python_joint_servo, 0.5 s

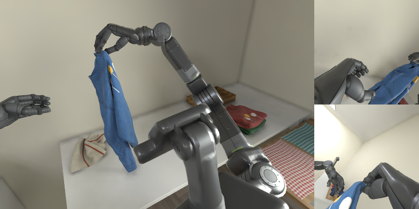R joints 125 22 -46 58 119 -58 -25, 603 -25 531, 27 77 -57, 18 54 82, 0, tips 14 36 125, 21 51 126, 3 51 128, -13 47 121, -28 49 110. L joints 121 54 -69 76 133 -57 45, 609 185 400, -13 -95 -28, -99 14 -2, 50, tips 14 -14 125, 21 -79 126, 4 -80 126, -12 -80 122, -28 -82 109. Torso joints 113. Base. Camera -1 181 675, 70 -49 -51, -60 -80 -5
right.servo_j([2.180, 0.387, -0.797, 1.010, 2.071, -1.015, -0.433])
right.gripper.move(0.000)
right.move_thumb(0.014, 0.036, 0.125)
right.move_index(0.021, 0.051, 0.126)
right.move_middle(0.003, 0.051, 0.128)
right.move_ring(-0.013, 0.047, 0.121)
right.move_little(-0.028, 0.049, 0.110)
left.servo_j([2.111, 0.935, -1.207, 1.333, 2.327, -0.987, 0.779])
left.gripper.move(0.050)
left.move_thumb(0.014, -0.014, 0.125)
left.move_index(0.021, -0.079, 0.126)
left.move_middle(0.004, -0.080, 0.126)
left.move_ring(-0.012, -0.080, 0.122)
left.move_little(-0.028, -0.082, 0.109)
torso.move(0.113)
base.move(0.000, 0.000, 0.000)

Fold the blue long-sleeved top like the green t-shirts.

right.servo_j([2.167, 0.382, -0.785, 0.997, 2.088, -1.027, -0.458])
right.gripper.move(0.001)
right.move_thumb(0.020, 0.077, 0.104)
right.move_index(0.019, 0.029, 0.115)
right.move_middle(0.005, 0.036, 0.119)
left.servo_j([2.091, 0.920, -1.194, 1.320, 2.334, -0.982, 0.789])
left.gripper.move(0.051)
torso.move(0.115)
